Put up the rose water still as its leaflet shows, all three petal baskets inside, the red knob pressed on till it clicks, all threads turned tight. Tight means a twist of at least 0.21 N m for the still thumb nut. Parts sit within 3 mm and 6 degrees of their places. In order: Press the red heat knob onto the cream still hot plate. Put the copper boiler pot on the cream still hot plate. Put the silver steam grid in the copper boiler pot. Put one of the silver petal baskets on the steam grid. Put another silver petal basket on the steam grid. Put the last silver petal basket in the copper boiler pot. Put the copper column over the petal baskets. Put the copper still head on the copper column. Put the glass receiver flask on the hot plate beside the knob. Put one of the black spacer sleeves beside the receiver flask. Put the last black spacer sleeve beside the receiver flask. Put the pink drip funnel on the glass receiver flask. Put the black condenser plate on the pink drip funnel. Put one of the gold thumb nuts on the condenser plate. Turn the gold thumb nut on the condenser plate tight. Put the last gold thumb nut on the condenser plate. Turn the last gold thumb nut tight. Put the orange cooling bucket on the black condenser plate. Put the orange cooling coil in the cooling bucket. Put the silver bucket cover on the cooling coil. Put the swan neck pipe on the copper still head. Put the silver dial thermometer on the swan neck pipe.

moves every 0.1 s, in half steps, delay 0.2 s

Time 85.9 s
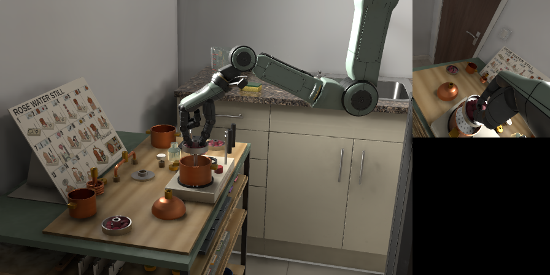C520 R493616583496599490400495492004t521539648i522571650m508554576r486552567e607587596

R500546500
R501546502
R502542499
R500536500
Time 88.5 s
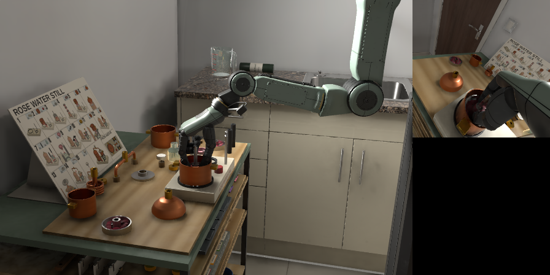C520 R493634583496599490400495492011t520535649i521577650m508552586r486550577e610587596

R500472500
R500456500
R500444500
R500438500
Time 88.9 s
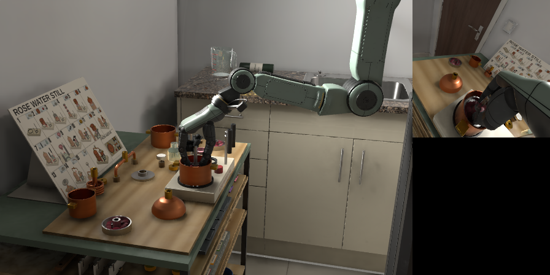C520 R493631583496599490400495492011t519535649i520578650m508552589r486549580e610587596

R497438497t500499500i500501500
R484444483502500499500t500496500i500504500
R469456467
R450482447502500499500
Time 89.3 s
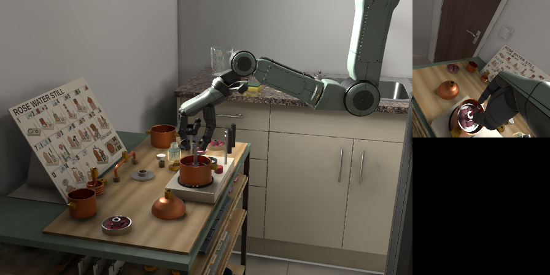C520 R493617583496599490400495492011t519535649i520578650m508552589r486549580e607587596

R437508430504500500500
R431524424504500500500
R432530426503500501500
R436534427503500503500
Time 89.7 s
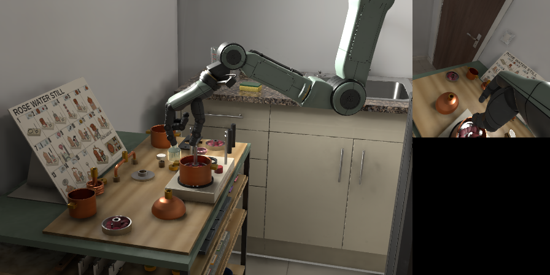C520 R485612574496600491400495492016t519531649i521581650m508552589r486549580e595586594

R437538428503500503500
R437542430503500503500
R436544431
R438544432503500503500
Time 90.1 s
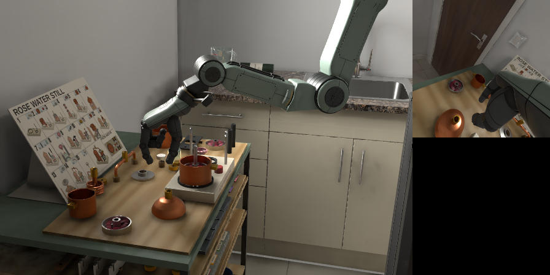C520 R468620556496600495400496492017t519531649i521581650m508552589r486549580e581582588

R442544435
R449544443501500502500
R454542450501500502500
R462538459501500504500
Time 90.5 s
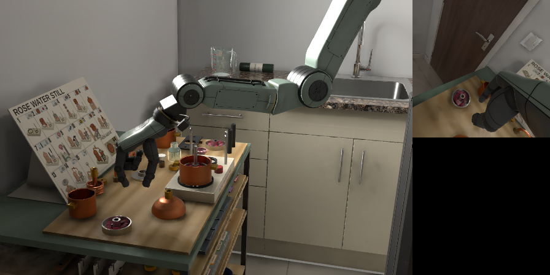C520 R454630541496600498400496492017t519531649i521581650m508552589r486549580e567576580

R471532471
R483526483501500502500
R492520490
R499514496
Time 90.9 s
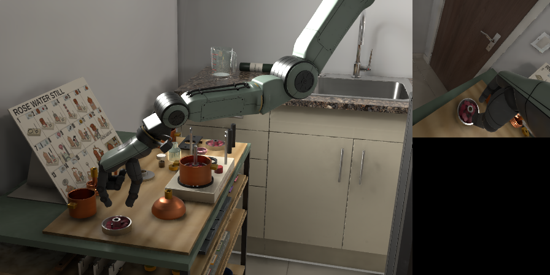C520 R445638532495600499400495492017t519531649i521581650m508552589r486549580e556568573

R500510500
R500508500
R500506500
hold
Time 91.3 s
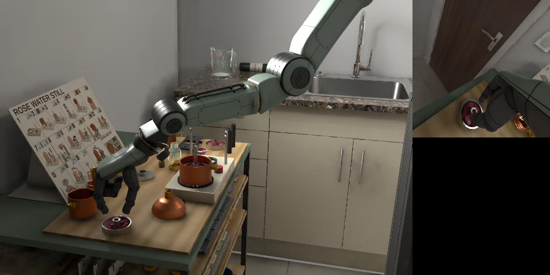C520 R444642531495600500401495491017t519531649i521581650m508552589r486549580e554566571

hold
hold
R501508502
R499518503
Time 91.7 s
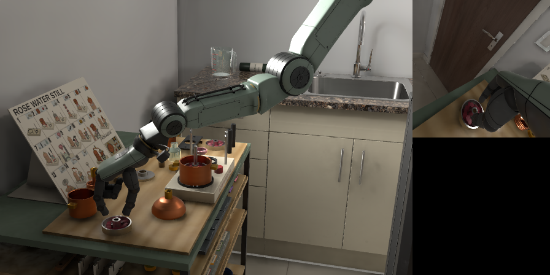C520 R444642530494600499401494492017t519531649i521581650m508552589r486549580e554566571

R498526501
R500526500
R502520499
R500512500
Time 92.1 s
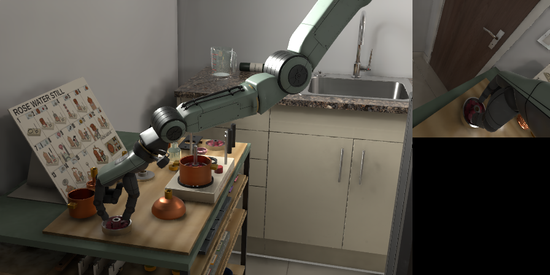C520 R444647531495600500401495492017t519531649i521581650m508552589r486549580e552565571

hold
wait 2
Rt500506500i500496500
Rt500507500i500495500
Rt500507500i500495500
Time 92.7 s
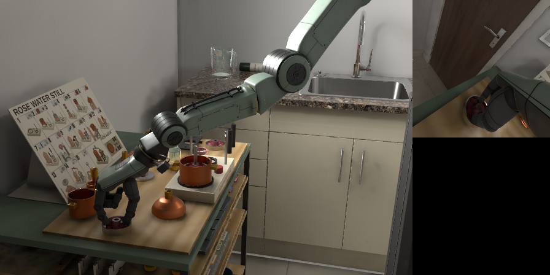C520 R444649531494600499401494492016t519531649i521581650m508552589r486549580e551564570

Rt500506500i500495500
Rt500505500i500495500
Rt500506500i501495500
Rt500502499i500498499
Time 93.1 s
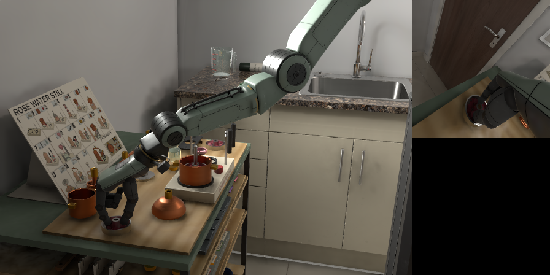C520 R444649531494600499401494492007t519538649i521576650m508552589r486549580e551564570

Rt501509497i501492497m500500499r500500499
Rt501516494i502485495m500499496r500500496
Rt502520493i503481494
Rm500500496r500500496
R500500500t502518494m500500496r500500497
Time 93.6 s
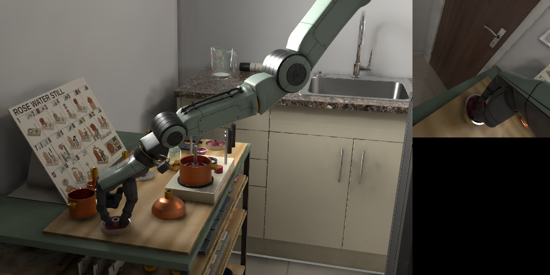C520 R444649531494600499401494492002t520541649i521574650m508552588r486549578e551564570

Rm500500496r500500497
Rm500500496r500501497
Rm500500496r500501497
R503492501
